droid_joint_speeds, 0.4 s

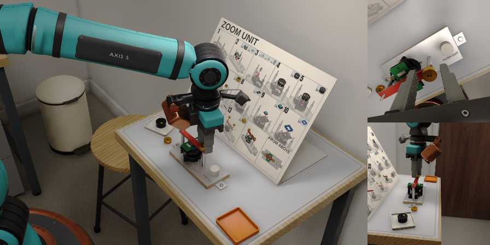R joints 38 -1 108 0 73 167, 512 -354 93, 0 0 -100, -42 -91 0, 34. Camera -96 -921 814, 54 57 -62, 72 -69 -1

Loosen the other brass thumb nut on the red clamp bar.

[0.00, 0.00, 0.00, 0.00, 0.00, 0.00, 0.69]
